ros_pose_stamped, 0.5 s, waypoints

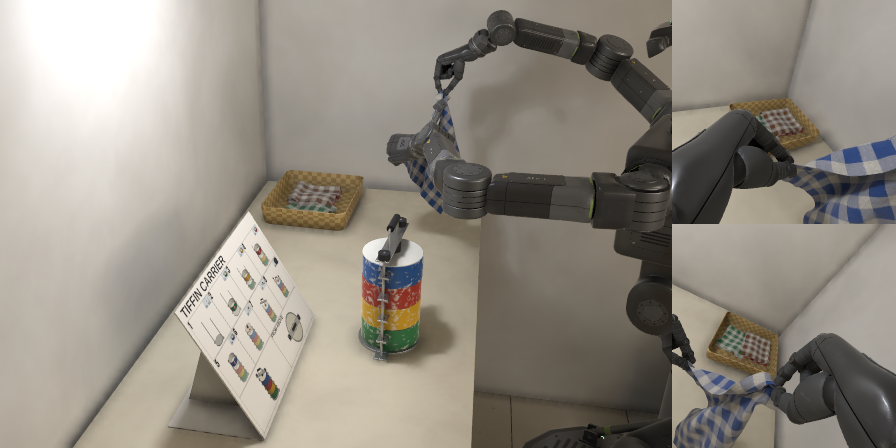R 649 -143 412, 15 8 -99, 97 18 16, 0, tips 16 39 123, 20 53 124, 6 45 63, -11 43 56, -22 42 51. L 669 1 266, 23 -73 -64, -97 -24 -8, 0, tips 15 -41 126, 17 -53 126, 6 -45 62, -11 -43 56, -22 -42 51. Base. Camera -251 1588 954, 53 -72 -44, -81 -59 0
right_pose: {position: {x: 0.6486, y: -0.1430, z: 0.4121}, orientation: {x: 0.636, y: 0.767, z: 0.080, w: 0.033}}
right_gripper: {position: 0.0000}
right_thumb: {thumb_x: 0.0162, thumb_y: 0.0390, thumb_z: 0.1230}
right_index: {index_x: 0.0198, index_y: 0.0532, index_z: 0.1242}
right_middle: {middle_x: 0.0065, middle_y: 0.0448, middle_z: 0.0626}
right_ring: {ring_x: -0.0105, ring_y: 0.0428, ring_z: 0.0562}
right_little: {little_x: -0.0220, little_y: 0.0420, little_z: 0.0513}
left_pose: {position: {x: 0.6695, y: 0.0009, z: 0.2662}, orientation: {x: 0.702, y: -0.573, z: 0.353, w: 0.231}}
left_gripper: {position: 0.0000}
left_thumb: {thumb_x: 0.0148, thumb_y: -0.0409, thumb_z: 0.1259}
left_index: {index_x: 0.0168, index_y: -0.0526, index_z: 0.1260}
left_middle: {middle_x: 0.0064, middle_y: -0.0452, middle_z: 0.0624}
left_ring: {ring_x: -0.0105, ring_y: -0.0430, ring_z: 0.0557}
left_little: {little_x: -0.0220, little_y: -0.0418, little_z: 0.0509}
base: {forward: 0.0000, left: 0.0000, turn_left: 0.000}

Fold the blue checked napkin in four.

right_pose: {position: {x: 0.6531, y: -0.1538, z: 0.3856}, orientation: {x: 0.682, y: 0.727, z: 0.078, w: 0.026}}
right_thumb: {thumb_x: 0.0172, thumb_y: 0.0555, thumb_z: 0.1164}
right_index: {index_x: 0.0193, index_y: 0.0373, index_z: 0.1168}
right_middle: {middle_x: 0.0064, middle_y: 0.0449, middle_z: 0.0626}
right_ring: {ring_x: -0.0098, ring_y: 0.0423, ring_z: 0.0565}
right_little: {little_x: -0.0218, little_y: 0.0418, little_z: 0.0518}
left_pose: {position: {x: 0.6845, y: 0.0211, z: 0.2819}, orientation: {x: 0.673, y: -0.665, z: 0.268, w: 0.182}}
left_thumb: {thumb_x: 0.0174, thumb_y: -0.0680, thumb_z: 0.1148}
left_index: {index_x: 0.0211, index_y: -0.0269, index_z: 0.1141}
left_middle: {middle_x: 0.0064, middle_y: -0.0452, middle_z: 0.0627}
left_ring: {ring_x: -0.0103, ring_y: -0.0427, ring_z: 0.0558}
left_little: {little_x: -0.0215, little_y: -0.0414, little_z: 0.0512}
base: {forward: 0.0000, left: 0.0002, turn_left: 0.001}
